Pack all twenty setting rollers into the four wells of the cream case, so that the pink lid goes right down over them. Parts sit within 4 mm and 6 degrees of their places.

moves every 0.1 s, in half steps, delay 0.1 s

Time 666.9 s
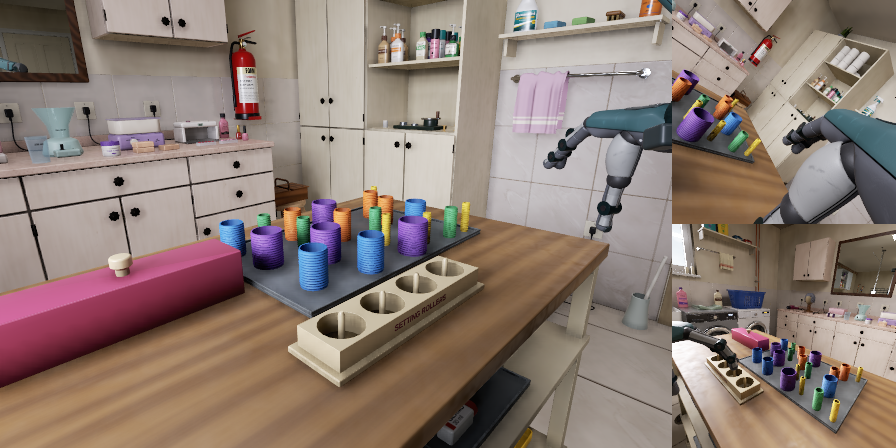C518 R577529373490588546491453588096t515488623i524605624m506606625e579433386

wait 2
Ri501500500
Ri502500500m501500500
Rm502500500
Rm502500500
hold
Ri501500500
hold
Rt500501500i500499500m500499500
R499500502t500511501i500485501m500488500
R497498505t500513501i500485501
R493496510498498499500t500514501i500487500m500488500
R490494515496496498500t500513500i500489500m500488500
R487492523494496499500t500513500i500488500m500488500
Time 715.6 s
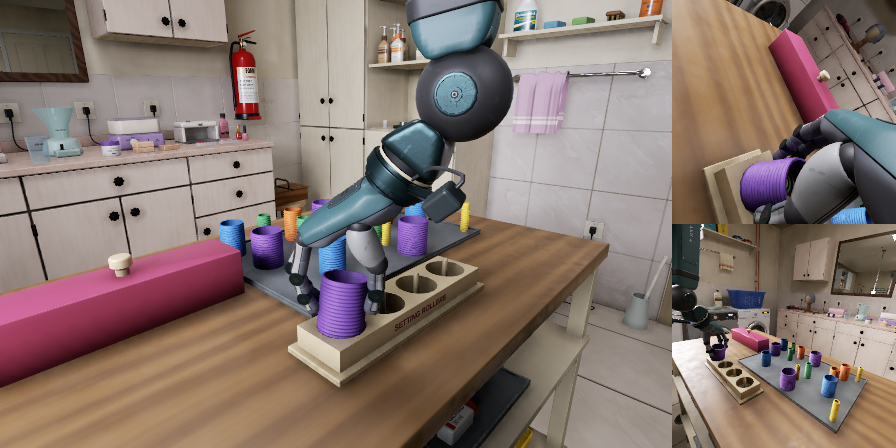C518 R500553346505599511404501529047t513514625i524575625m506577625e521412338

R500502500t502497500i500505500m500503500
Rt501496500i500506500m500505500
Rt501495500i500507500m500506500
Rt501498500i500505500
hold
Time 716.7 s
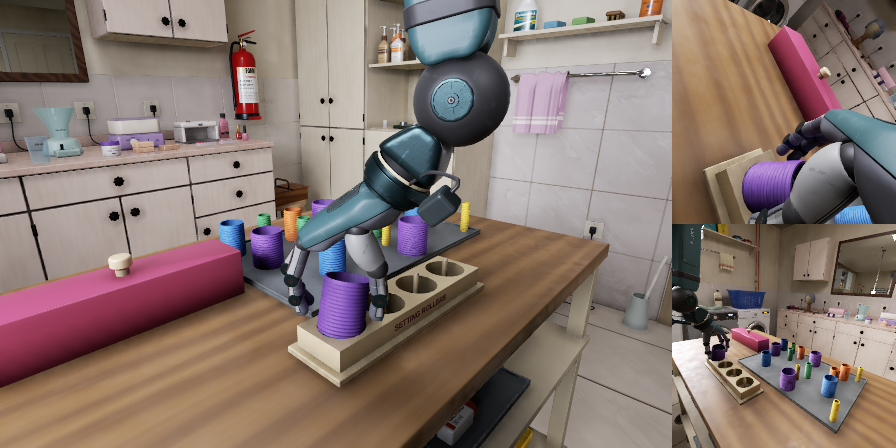C518 R500553346504600508406501534067t515506625i524587626m506588625e521412338

R504492506487522505500i500501500
R505490509486526507500
R505490509486526507500
R506492507486526507500
R506492507484526506500
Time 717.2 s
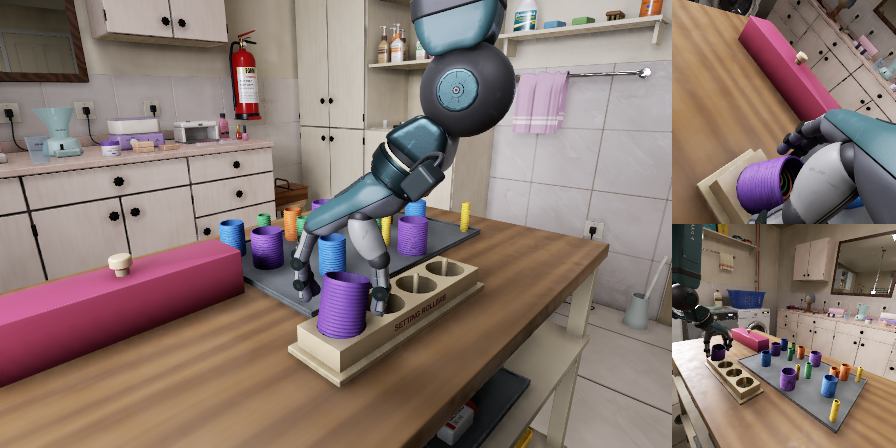C518 R501551347499600495415502553068t515505625i524588626m506588625e523410340

R506492507486526507500
R506492507486524507500
R506494507488520506500
R505494504491514505500
R503496504496510503500
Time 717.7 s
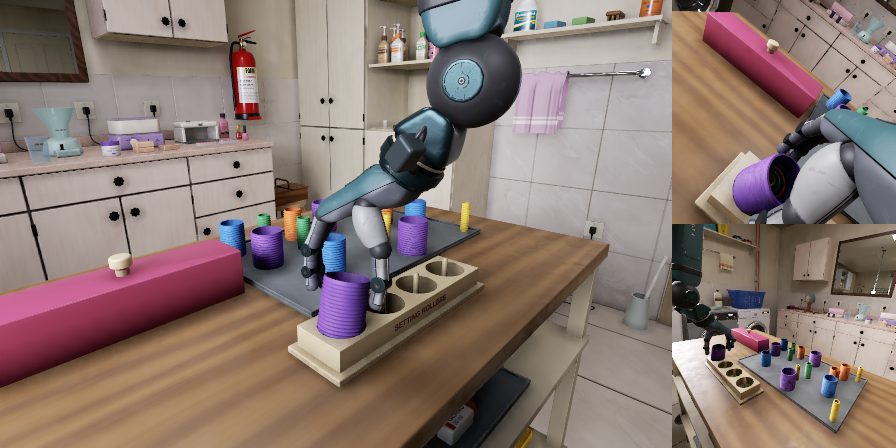C518 R502549348492599485427505568068t515505625i524588626m506588625e525408342

R501498503497504501500
hold
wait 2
R501498498t500504500i500496500m500496500
Rm500495500
Rt500504500i500496500m500495500
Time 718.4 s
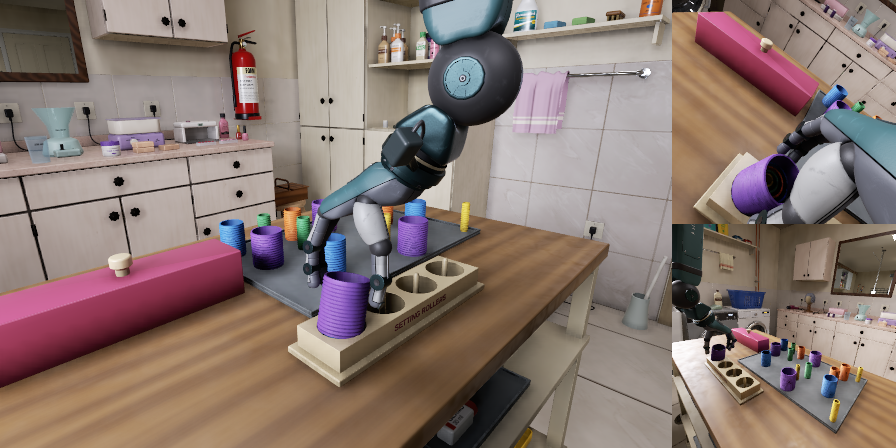C518 R502548348492598484428505570064t515507625i524586626m506586625e525408342

Rt500504500i500495500m500495500
Rm500495500
Rt500504500i500495500m500495500
Rt500504500i500495500m500495500
Rt500504500i500495500m500495500
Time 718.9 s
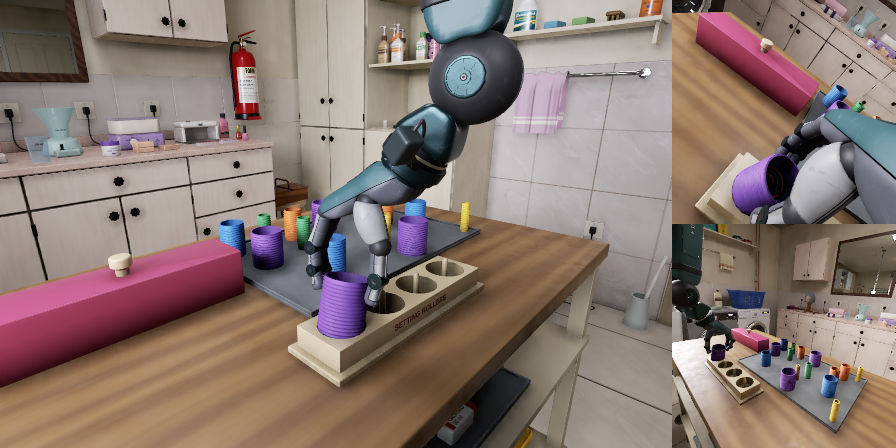C518 R502548348492598484428505570052t515512625i524579626m506578625e525408342

Rt500504500i500495500m501500500
Rt500500499i500499500m501500500
Rt500504499i500498499m500498499
Rt501508499i499496499m499495499
hold
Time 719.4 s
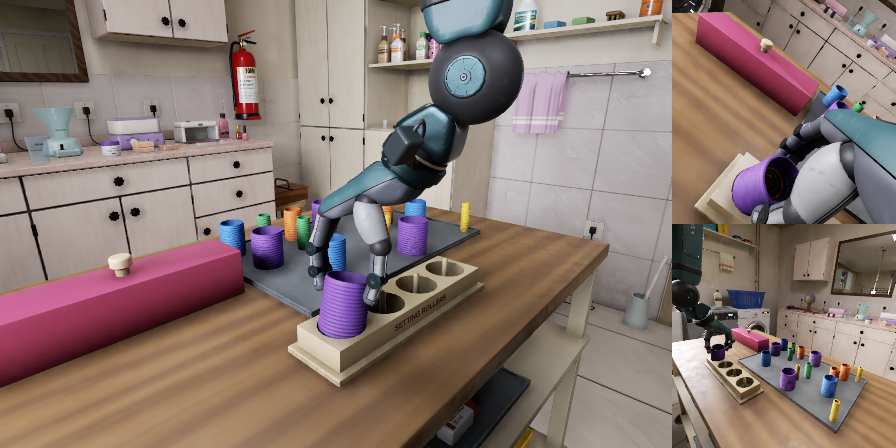C518 R502548348492598484428505570048t515513624i524576625m507577625e525408342

Rt501509500
Ri500496500
hold
Rt500508499
hold
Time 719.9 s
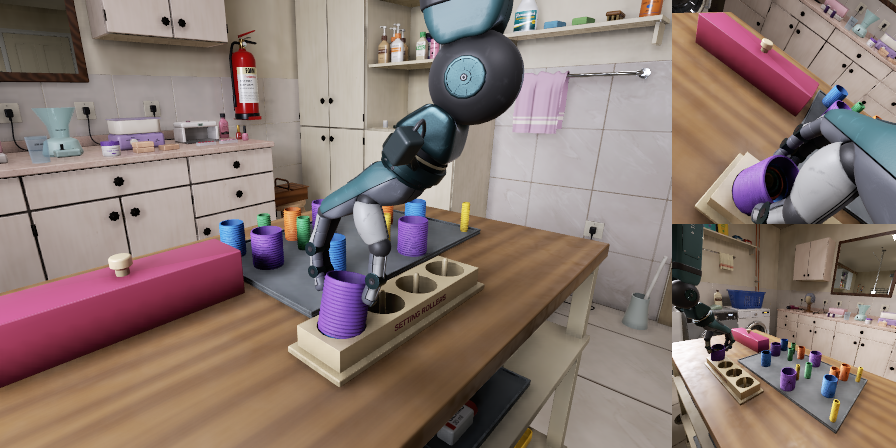C518 R502548348492598484428505570047t516514625i524576626m506576625e525408342

hold
R498498499503498499500
R498498499503494499500
R496496498506488496500
R495494496509484495500
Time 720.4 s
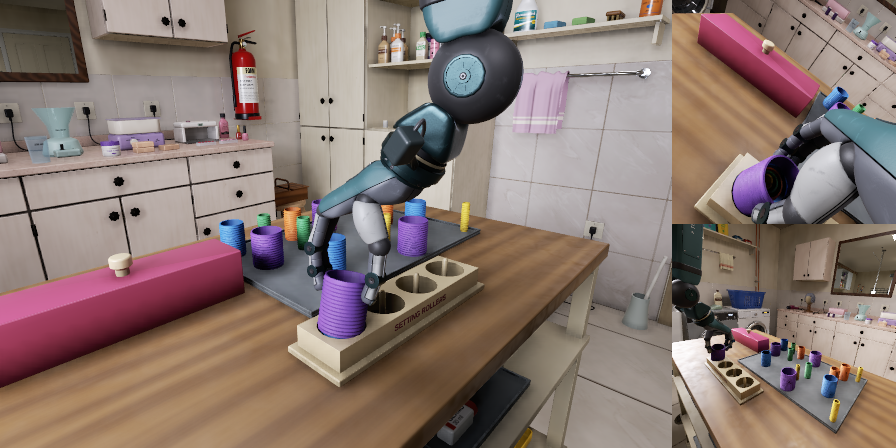C518 R502548348493599485426505568047t516514624i524576626m506576625e525407341

R495492496510480494500
R495492496511478492500
R494492495512476493500
R494492493512476493500
R494492493512476493500
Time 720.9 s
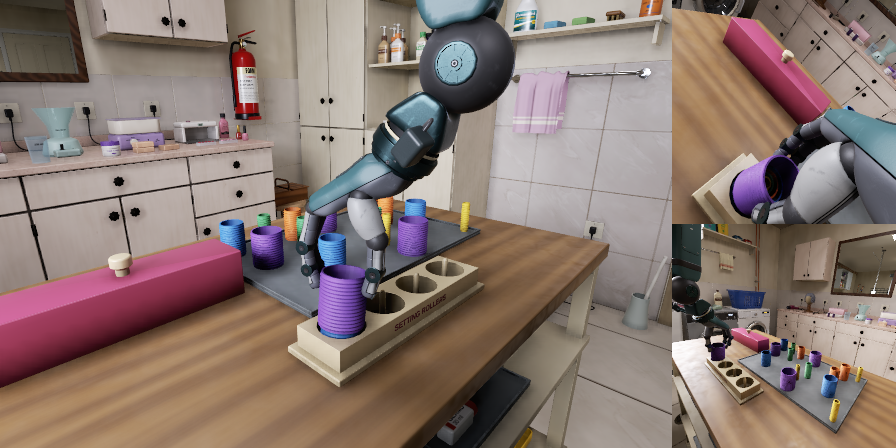C518 R501546347501600495415503553047t516514624i524576626m506576625e526404339

R494494493512476493500
R496496494512478494500
R496496494510480494500
R497498496507486494500
R497498496504492497500
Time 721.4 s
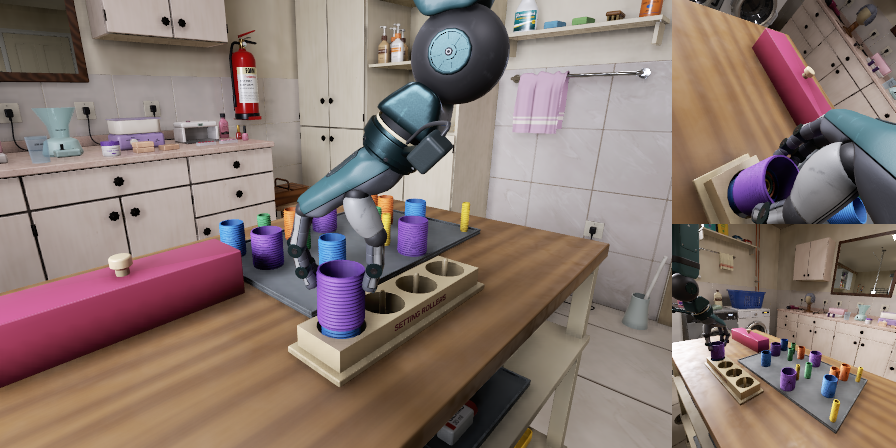C518 R500545346507600505407504535047t516514624i524576626m506576625e526403336

R499500497503496499500
hold
R500500500500500500500
hold
R502500501
R502504501
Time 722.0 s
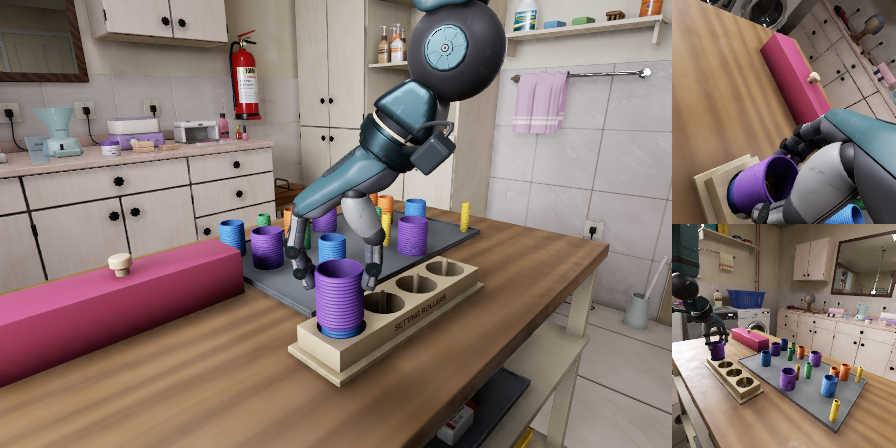C518 R500545346507600507406504533047t516514624i524576626m506576625e525403336

R502508501500502500500
R502510501
R502510501499502502500t499508499i499495499m501495499
R502512501
R500514500
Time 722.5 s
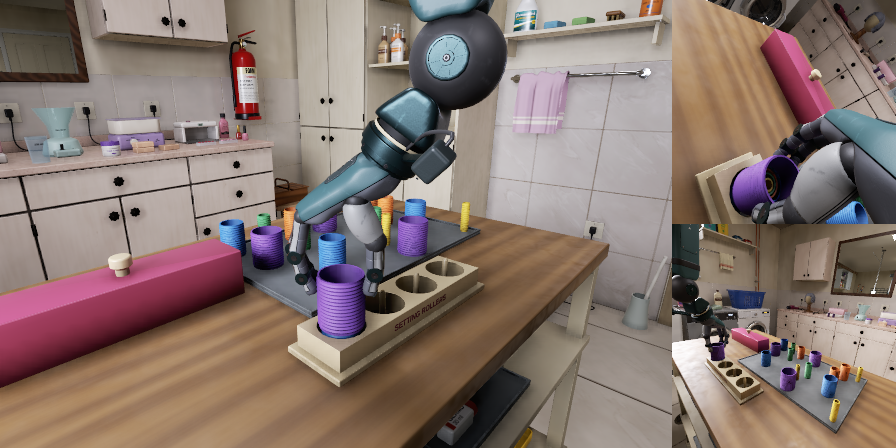C518 R500547346507600507406504534047t515514624i524576625m506576625e525405337

R500522500
R500526500
R500524500
R500516500t500506500i500497500m500497500
R500510500t500502500i500499500m500499500
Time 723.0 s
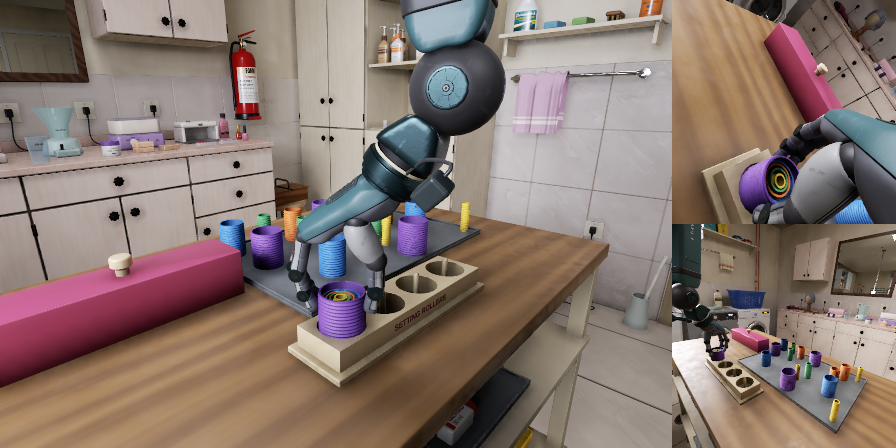C518 R500553346507600506406504534047t514514624i524576625m507576625e522411338

Rt500499500i500501500m500501500
Rt500497500i500503500m500503500
Rt500495500i500505500m500505500
Rt500494500i500507500m500508500
Rt501498500m500506500
